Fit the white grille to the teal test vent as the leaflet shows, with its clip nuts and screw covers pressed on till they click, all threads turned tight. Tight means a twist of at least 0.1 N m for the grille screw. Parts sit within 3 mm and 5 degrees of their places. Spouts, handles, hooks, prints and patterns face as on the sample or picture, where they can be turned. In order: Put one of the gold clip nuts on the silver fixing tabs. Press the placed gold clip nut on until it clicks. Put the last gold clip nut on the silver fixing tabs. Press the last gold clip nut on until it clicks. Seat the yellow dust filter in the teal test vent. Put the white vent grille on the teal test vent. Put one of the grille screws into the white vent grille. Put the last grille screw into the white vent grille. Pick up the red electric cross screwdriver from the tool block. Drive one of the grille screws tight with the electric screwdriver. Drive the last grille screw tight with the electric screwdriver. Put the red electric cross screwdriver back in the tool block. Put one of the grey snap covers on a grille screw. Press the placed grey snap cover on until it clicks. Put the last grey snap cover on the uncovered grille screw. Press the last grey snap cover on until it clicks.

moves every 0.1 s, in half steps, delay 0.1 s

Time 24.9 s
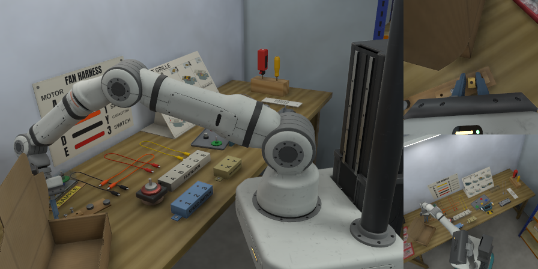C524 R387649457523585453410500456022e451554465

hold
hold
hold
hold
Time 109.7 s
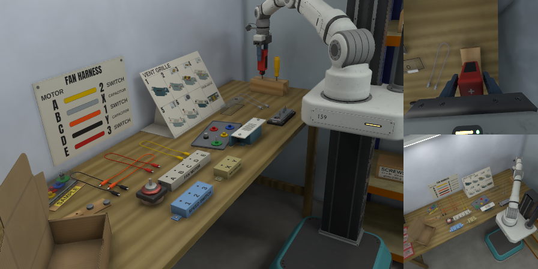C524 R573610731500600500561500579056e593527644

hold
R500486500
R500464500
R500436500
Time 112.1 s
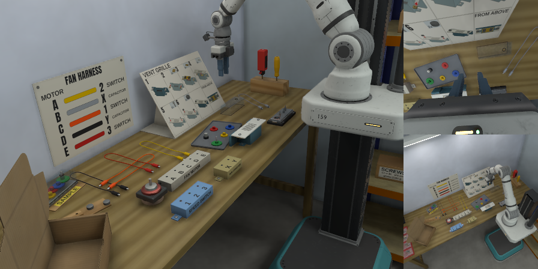C524 R515603640500600501559499580030e568484595

R425528381
R425530381498498500500
R425532381
R425532381
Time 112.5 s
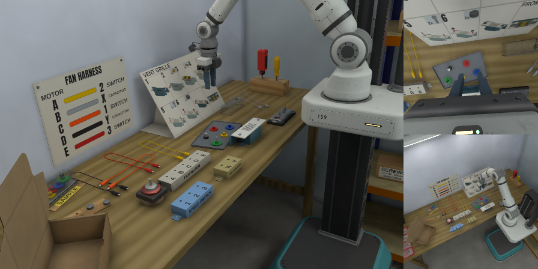C524 R500609616501600500558499581030e559486585

R425532381
R425532381500498502500
R425534383
R425534383
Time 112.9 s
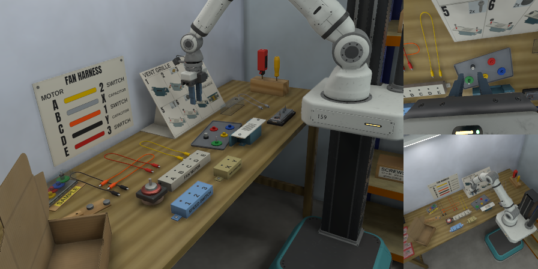C524 R485616592500600501558499582030e548491574

R427534382
R427534382498498500500
R427534384
R427534386
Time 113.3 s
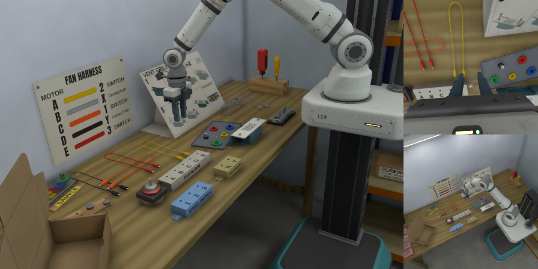C524 R470623569501600500557499582030e538499562

R429532388
R438528401
R450522422
R468514451
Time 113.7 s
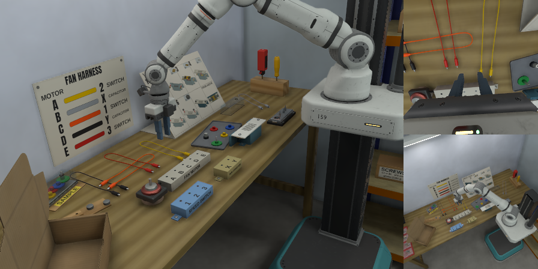C524 R457629547501600501557499582030e529511550

R486506479
hold
hold
hold
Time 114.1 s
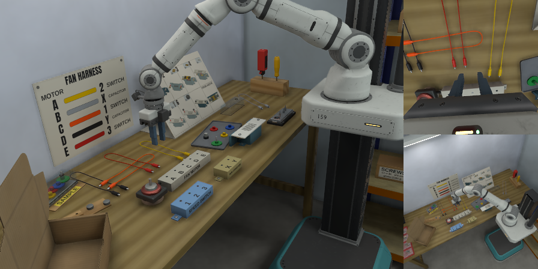C524 R454630543501600500557500582030e527516547

hold
hold
R500500502
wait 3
B502500500
B507500500
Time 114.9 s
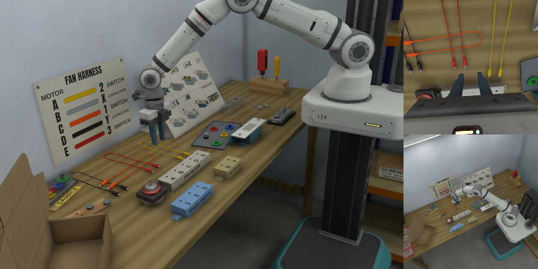C524 R454630543500600500557500582030e527516547

B514500500
B522500500
B530500501
B537500501
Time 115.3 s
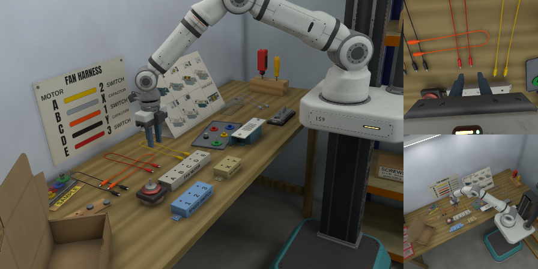C524 R450630538500600500557500582030e524516543

B542500501
B546500501
B549500502
B551500502
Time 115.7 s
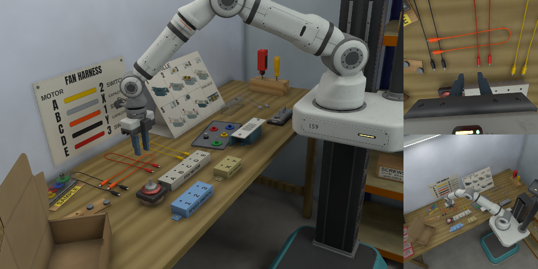C524 R440630523500600500557500582030e515516529

B552500502
B551500503
B548501503
B543501503
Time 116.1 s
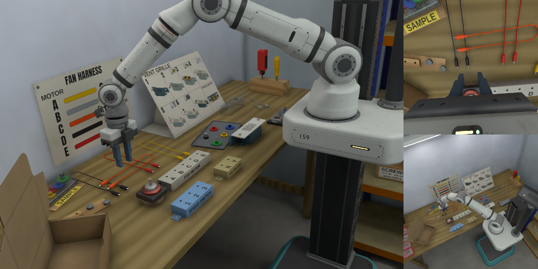C524 R429631506500600500557500582030e503516512

B538501502
B532501501
B525501500
B517501499
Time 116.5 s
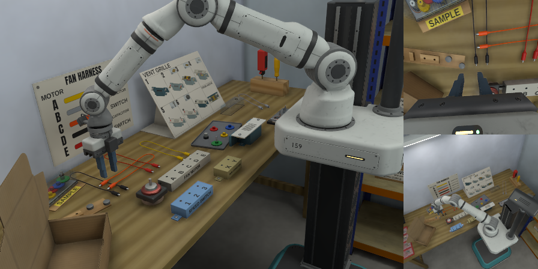C524 R421631492500600500556500583030e494516498

B509501499
hold
hold
hold
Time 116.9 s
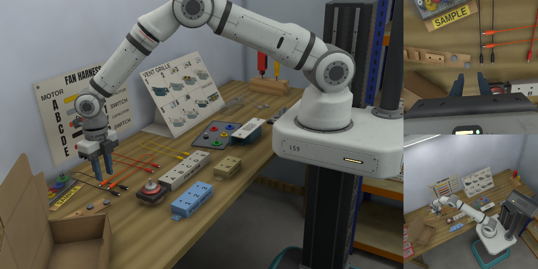C524 R419630490500600500556500583030e492516494

hold
R498520496 B500500500
R497542494
R495566490
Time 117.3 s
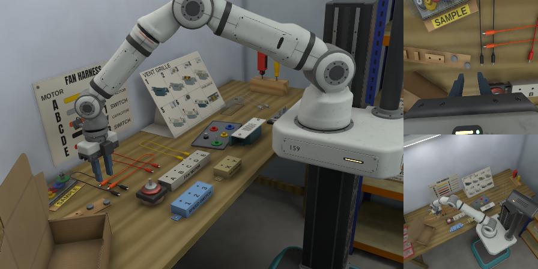C524 R419633489500600500556500583030e491516494

R493574489
R495568492
R495556494
R496542496
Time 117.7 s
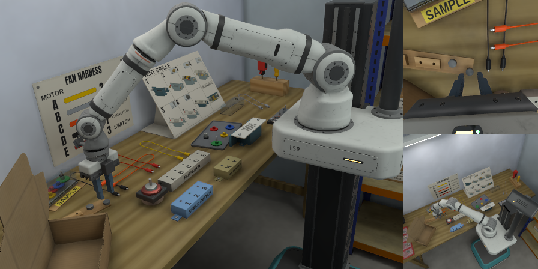C524 R417646487501600500556500583030e487526492

R500532498
R500518500
hold
hold
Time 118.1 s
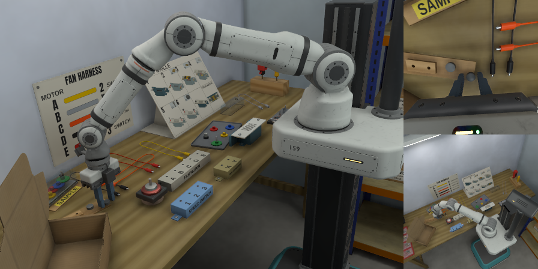C524 R417652487500600500556500583030e485532492

R502500500500500500470
hold
hold
hold
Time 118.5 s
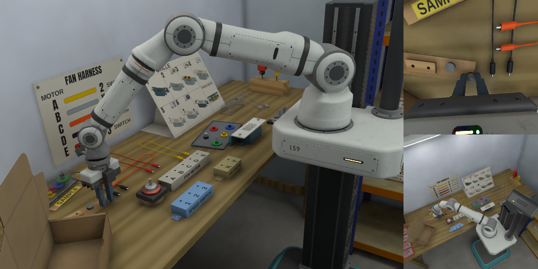C524 R417652487500600500556500583021e485532492

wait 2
R500488500
R500474502
R504444504
R513420511
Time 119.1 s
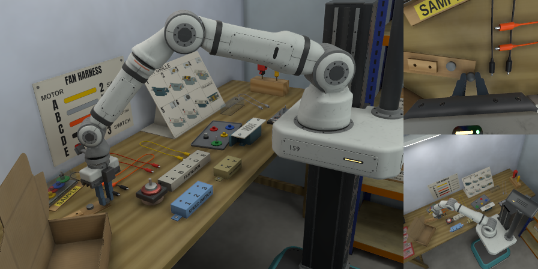C524 R417650487500600500556500583020e486530492

R532414527
R555428543
R577454561
R594474574
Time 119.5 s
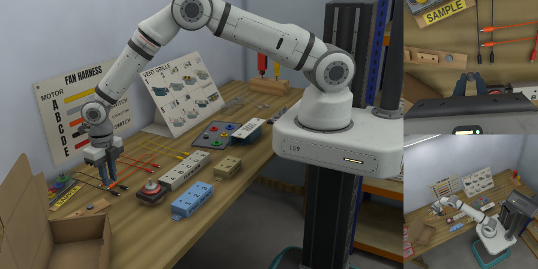C524 R423635492500600500556500583020e492515495

R606486581
R608488583
R607490585
R607492585
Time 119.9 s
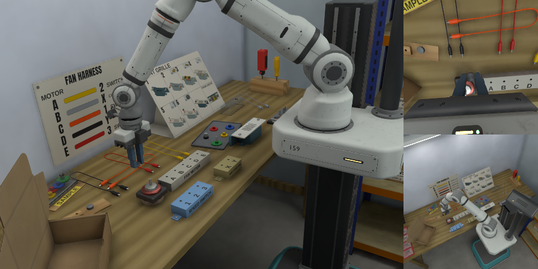C524 R443631507500600500556500583020e501500504

R607494585
R608494583
R607496585
R607498585
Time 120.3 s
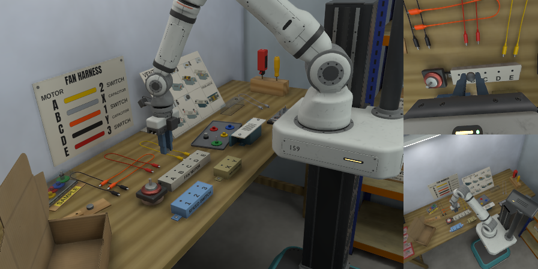C524 R465630524500600500556500583020e511491514

R607500585
R608500583
R607502585
R607504585
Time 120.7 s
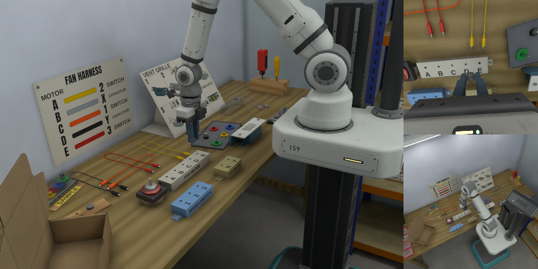C524 R487629541500600499556501583020e520486526

R607506585
R607506585
R606504583
R598506576
